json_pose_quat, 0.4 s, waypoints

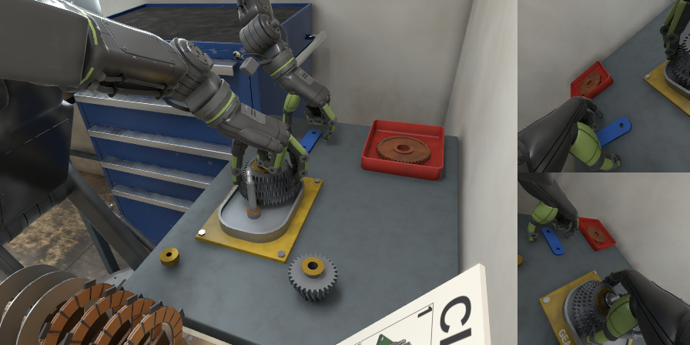R 440 59 56, 0 0 -100, 90 43 0, 86, tips 15 -4 125, 24 97 126, 6 97 126, -10 43 56, -22 42 51. L 447 268 23, 0 -1 -100, -100 -1 0, 49, tips 15 -1 124, 15 -85 120, 6 -43 74, -10 -40 66, -21 -40 59. Base. Camera 653 -392 410, -37 73 -57, 91 40 -8
{"right": {"position": [0.440, 0.059, 0.056], "rotation": [0.001, 0.532, 0.847, 0.001], "gripper": 0.086, "thumb": [0.015, -0.004, 0.125], "index": [0.024, 0.097, 0.126], "middle": [0.006, 0.097, 0.126], "ring": [-0.010, 0.043, 0.056], "little": [-0.022, 0.042, 0.051]}, "left": {"position": [0.447, 0.268, 0.023], "rotation": [0.004, 0.710, -0.704, 0.003], "gripper": 0.049, "thumb": [0.015, -0.001, 0.124], "index": [0.015, -0.085, 0.120], "middle": [0.006, -0.043, 0.074], "ring": [-0.010, -0.040, 0.066], "little": [-0.021, -0.040, 0.059]}, "base": [0.000, 0.000, 0.000]}

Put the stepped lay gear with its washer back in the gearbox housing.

{"right": {"position": [0.451, 0.045, 0.107], "rotation": [0.000, 0.538, 0.843, 0.000], "gripper": 0.096, "thumb": [0.015, -0.008, 0.124], "index": [0.024, 0.103, 0.125], "middle": [0.006, 0.104, 0.126], "ring": [-0.010, 0.040, 0.062], "little": [-0.021, 0.040, 0.055]}, "left": {"rotation": [0.002, 0.710, -0.704, 0.000], "gripper": 0.029, "thumb": [0.016, -0.015, 0.110], "index": [0.016, -0.076, 0.107]}}
